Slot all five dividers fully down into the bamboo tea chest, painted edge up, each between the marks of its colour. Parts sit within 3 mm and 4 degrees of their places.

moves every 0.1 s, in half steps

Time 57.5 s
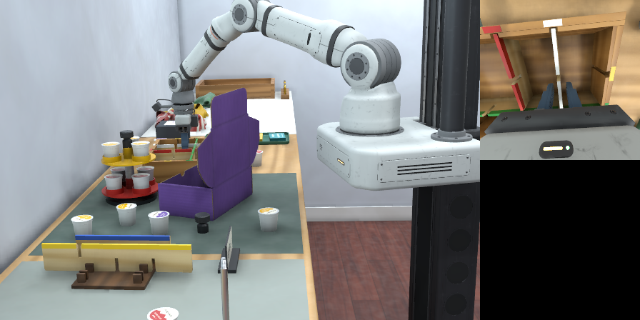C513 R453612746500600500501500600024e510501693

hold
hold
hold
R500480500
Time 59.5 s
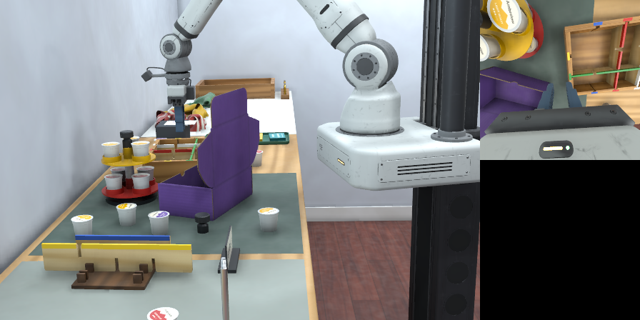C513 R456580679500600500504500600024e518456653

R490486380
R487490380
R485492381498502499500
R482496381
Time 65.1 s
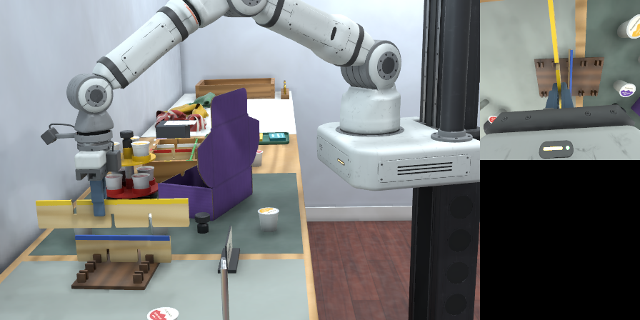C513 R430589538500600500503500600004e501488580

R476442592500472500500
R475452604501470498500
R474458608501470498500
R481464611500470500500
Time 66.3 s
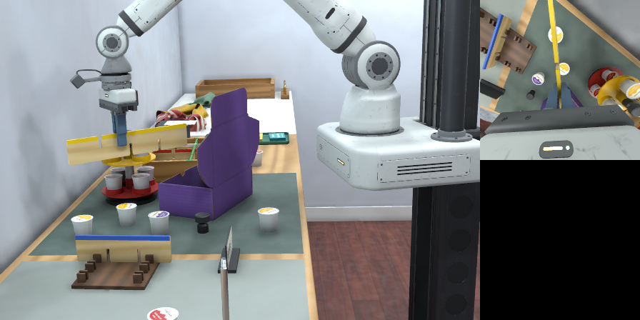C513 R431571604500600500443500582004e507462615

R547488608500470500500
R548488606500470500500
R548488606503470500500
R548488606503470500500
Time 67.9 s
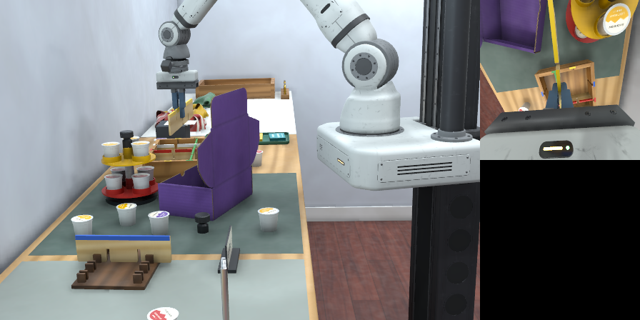C513 R455573692500600500401500511004e521455657

R475546604500474500500
R470552600500484500500
R467556598
R468560589
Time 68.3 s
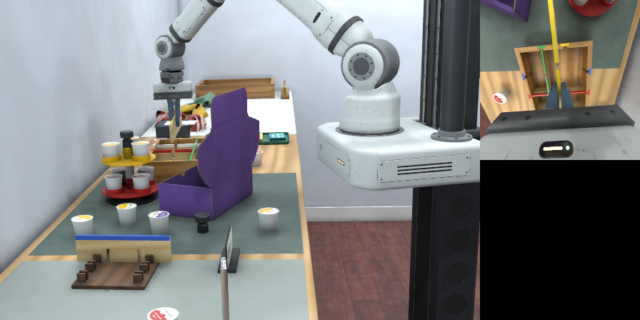C513 R449584712501600499400501501004e513468670

R473562580502500501500
R479556557
R488544533
R494524511
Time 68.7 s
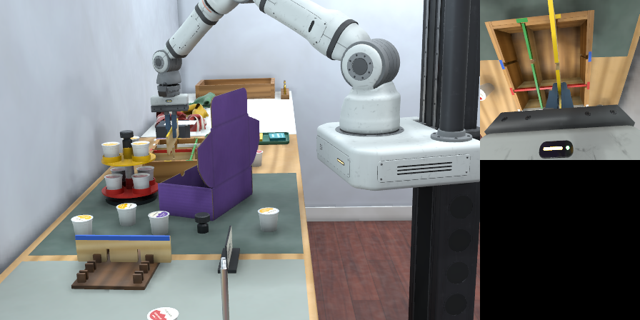C513 R445594722500600499400500501004e508482678

hold
hold
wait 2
R500504500
R499510502
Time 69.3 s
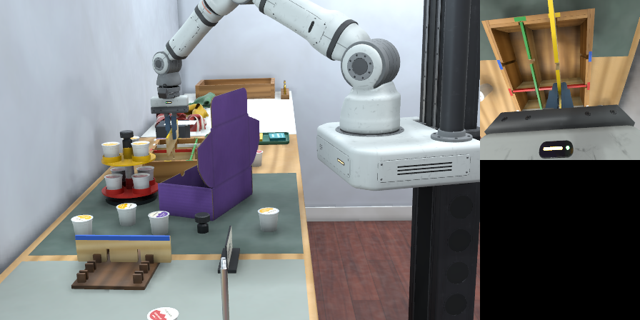C513 R445595722500600500400500501004e508483678

R499516502
R500516500
R500520500
R500522500
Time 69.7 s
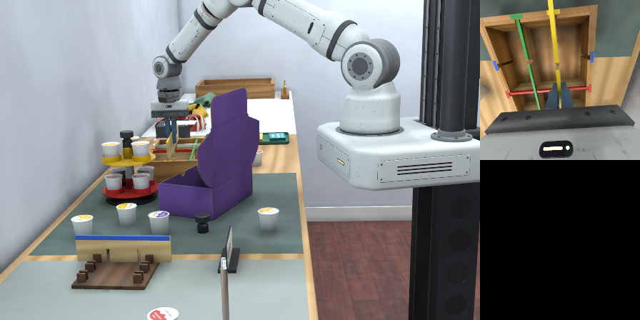C513 R445598722500600500400500501004e507485679

R500526500
R500524500
R500524500
R500524500
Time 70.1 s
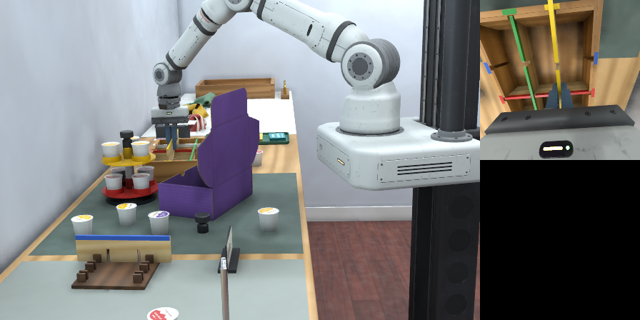C513 R445603722500600500400500501004e505488680

R501526498
R501526498
R500524500
R500524500
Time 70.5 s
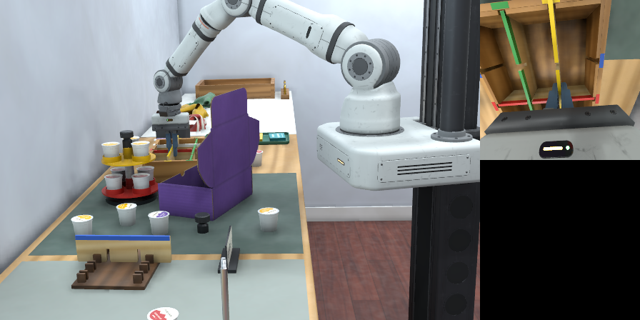C513 R445609722500600500400500501004e504491681

R500520500
R500514500
R500506500
hold
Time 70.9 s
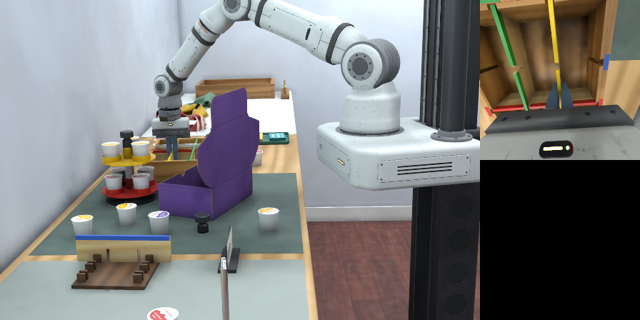C513 R445612722500600500400500501004e503493681

hold
R500502500500500500520
hold
hold
hold
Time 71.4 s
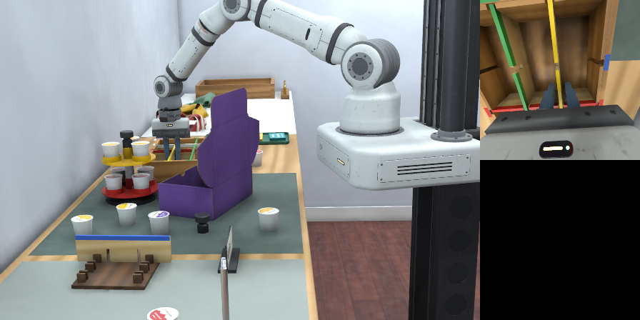C513 R445612722500600500400500501024e503493681

hold
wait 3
R500480500
R501458498
R502432494500502500500
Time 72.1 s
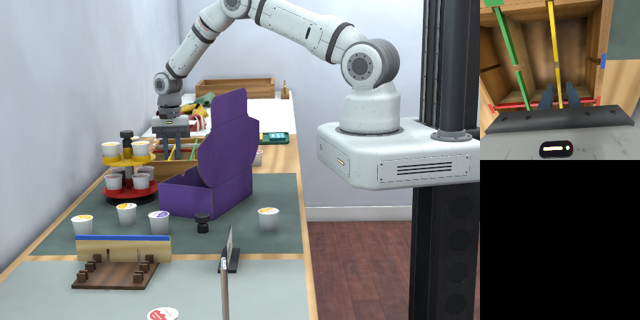C513 R445608722500600500400500501024e504491681

R505420484500506500500
R511424456500514500500
R519438422500524500500
R525454396500530500500
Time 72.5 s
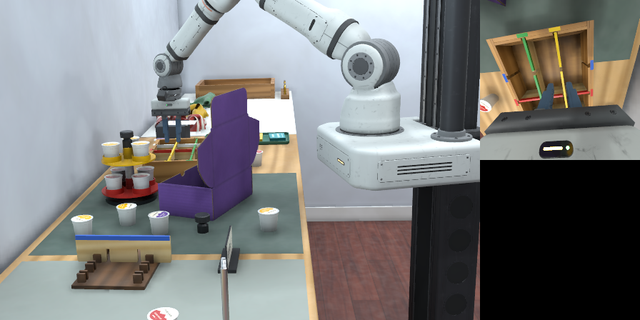C513 R447594714500600500400500510024e508477674

R527464388500532500500
R529472384498532499500
R528476383498530499500
R525478384498530499500
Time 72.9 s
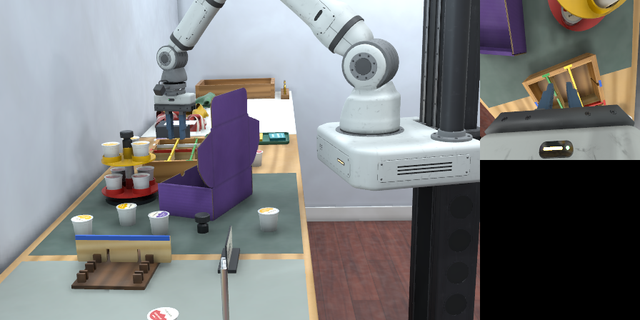C513 R453588691500600500405500531024e513464661

R522480384500532500500
R516482382500532500500
R511486378498532499500
R503488380498530499500
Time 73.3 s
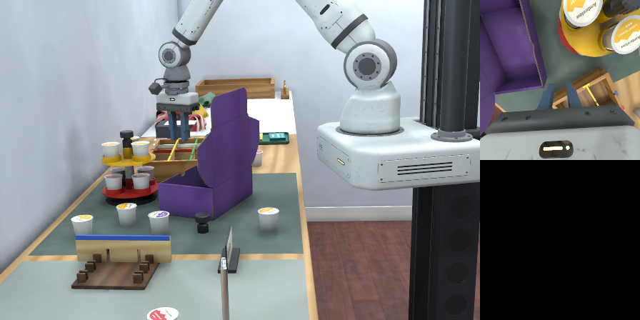C513 R457584667500600501414500551024e516456648

R496490379498530499500
R486494382500532500500
R477498380499532502500
R469502384499532502500
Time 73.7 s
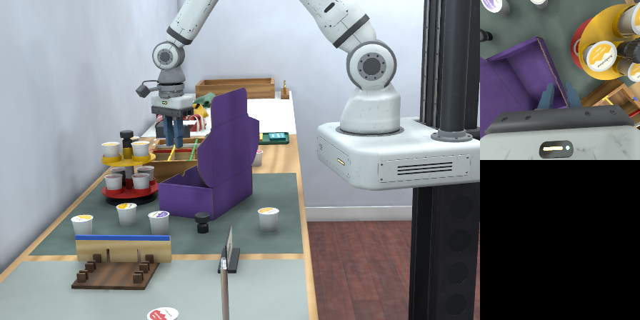C513 R455583643500600501427499569024e516454635

R465504384497532500500
R465506384498532499500
R471508383498530499500
R473510382500530500500
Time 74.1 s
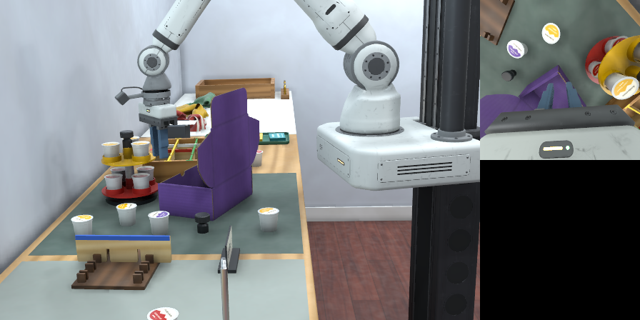C513 R449584620501600500444500583024e512457623

R476510382499532502500
R479512382499532502500
R482512381497532500500
R482514381498530499500
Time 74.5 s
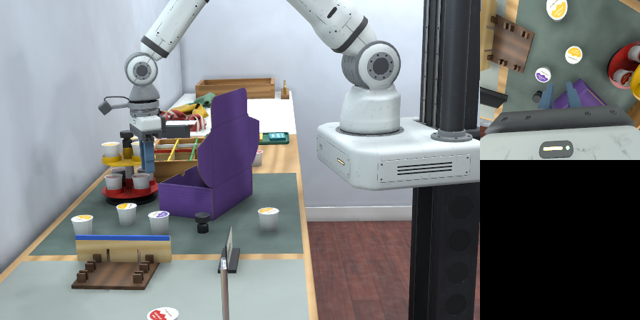C513 R445587596500600500463500593024e508461611

R485514381500532500500
R485516381500532500500
R487516380499532502500
R486520382499530502500
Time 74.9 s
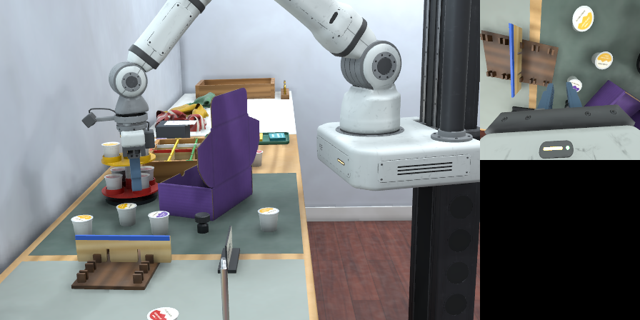C513 R442590572500600501485499599024e506469598

R486522382499530502500
R485528386498530499500
R487534398497528500500
R491538426499522502500
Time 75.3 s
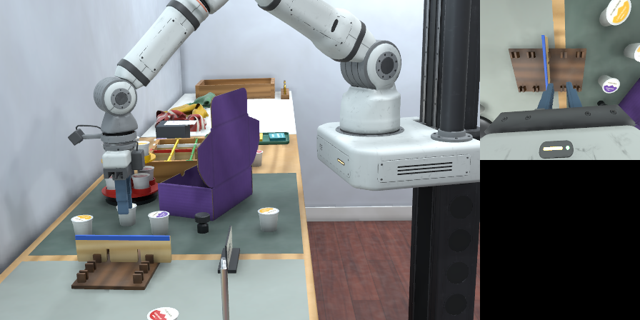C513 R439595549500600500505500600024e503479585

R495536454499514502500
R497522480
R499508494
hold
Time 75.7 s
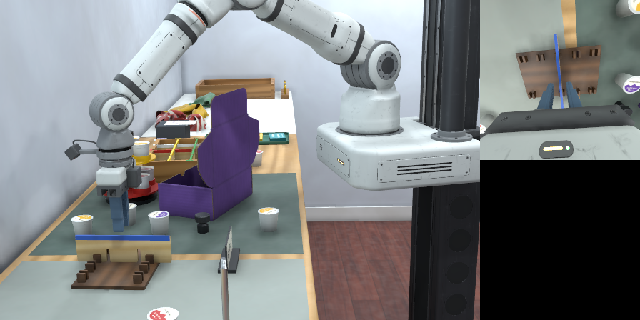C513 R439600543500600500511500599024e502485581

R502498501500500500500
hold
R500506500
R500516500
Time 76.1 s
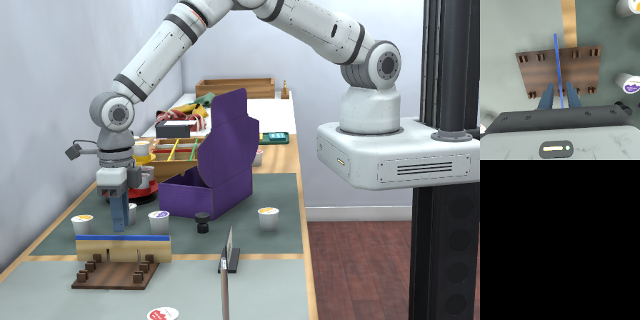C513 R439601543500600500511500599024e502485581

R500532500
R500544500
R500546500
R502540501
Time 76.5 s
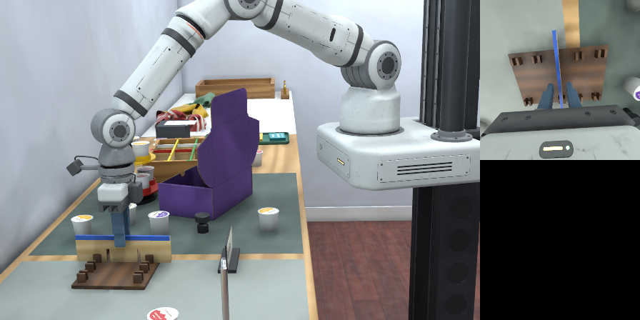C513 R439609543500600500511500599024e500490580

R500526500
hold
hold
hold
R502498501500500500476
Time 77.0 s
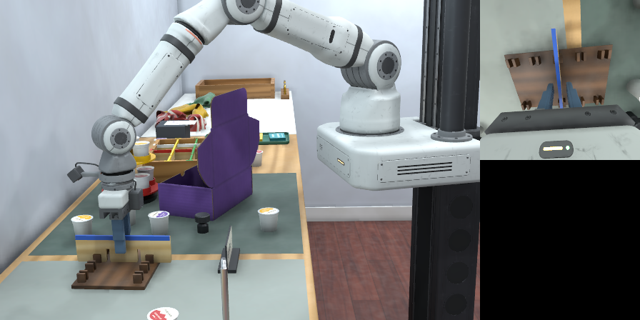C513 R439612543500600500511500599024e499492580

hold
hold
R500500500
hold
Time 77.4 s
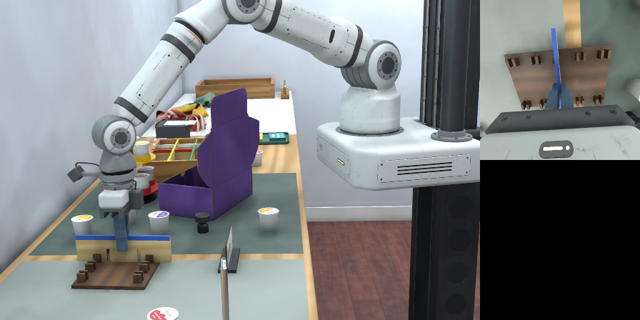C513 R439612543500600500511500599005e499492580

hold
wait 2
R500482500
R500458500
R500426500
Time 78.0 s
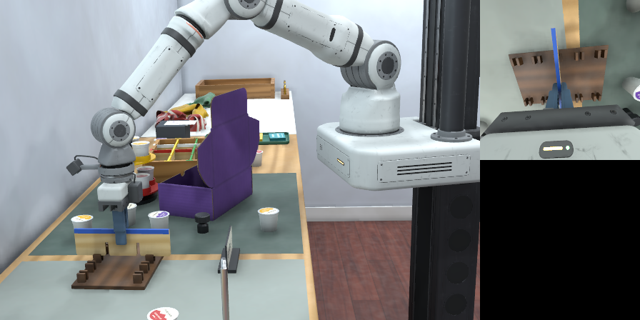C513 R439607543500600500511500599004e500489580

R502406504
R500402523
R499410547
R501426576501498498500
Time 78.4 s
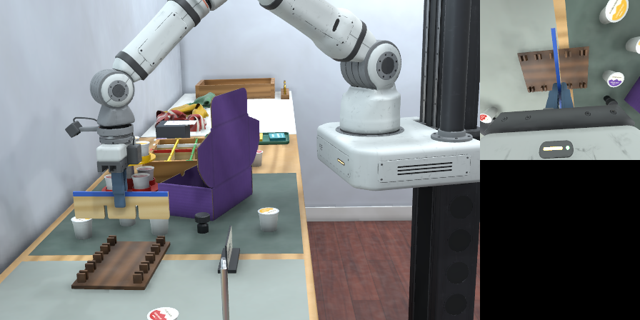C513 R439588549500600500511500599004e505477585

R499436594
R501446606500498500500
R500452610500498500500
R504458611
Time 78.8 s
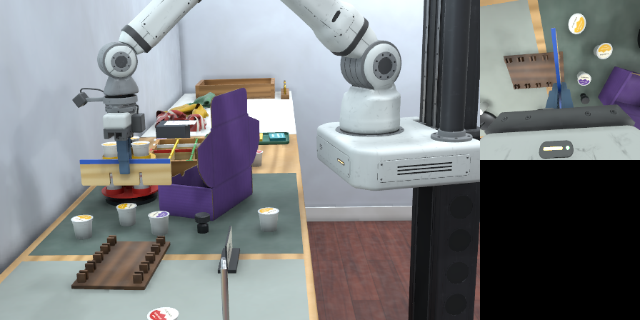C513 R438578570500600500510500600004e508466598

R504460611501498498500
R507462610
R510462613500498500500
R512464614
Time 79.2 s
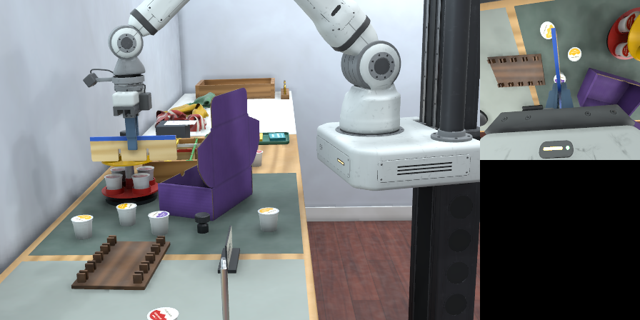C513 R440570592500600499508501600004e513458610

R513464612502498501500
R516466612503498500500
R516468612
R517470613501498498500
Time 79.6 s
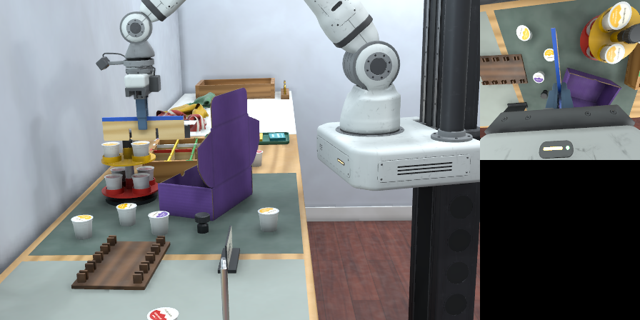C513 R442563615500600500507500600004e518452621

R517470613500498500500
R520470613500498500500
R520472613500498500500
R519478614
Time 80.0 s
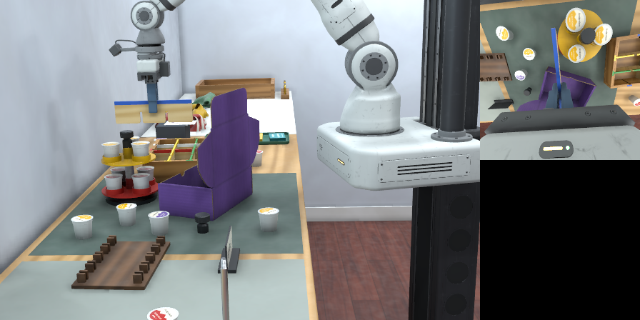C513 R446558638500600499506501600004e523448631

R518484616501498498500
R518494616
R518504616502498501500
R516516615502498501500
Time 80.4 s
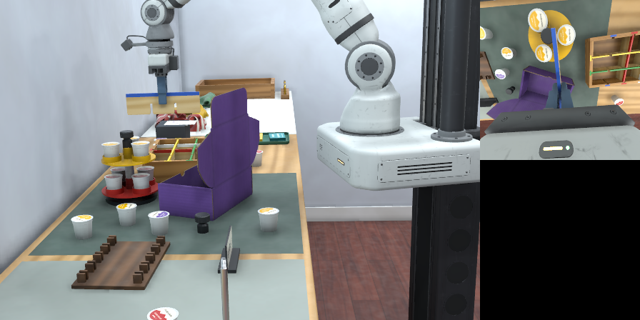C513 R449557661500600499504501600004e525448640

R515526614
R513540610501498498500
R512552604
R509564597502498501500
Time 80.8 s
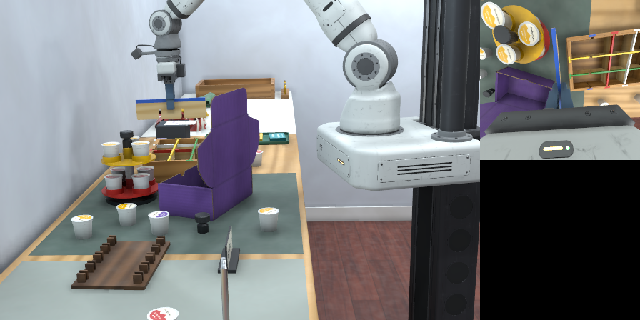C513 R451566683500600499503501600004e522453651

R509570592502498501500
R508576589
R508580586500498500500
R507582580
